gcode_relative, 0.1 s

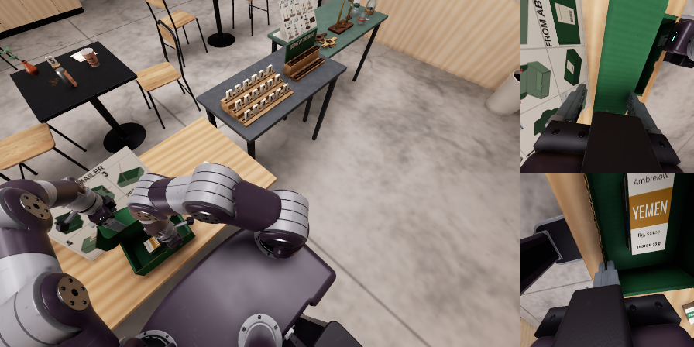R 379 40 847, 0 0 -100, 100 -7 0, 3. L 537 142 1014, 0 0 -100, -100 7 0, 77. Base. Camera -9 -47 1751, 36 -37 -86, -71 -71 0

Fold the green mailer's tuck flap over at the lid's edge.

T1 G91 G1 X0.0 Y0.0 Z0.0 A0.0 B0.0 C0.0 S0.0
T2 G91 G1 X-2.7 Y0.1 Z-6.8 A0.1 B-0.2 C0.0 S49.5
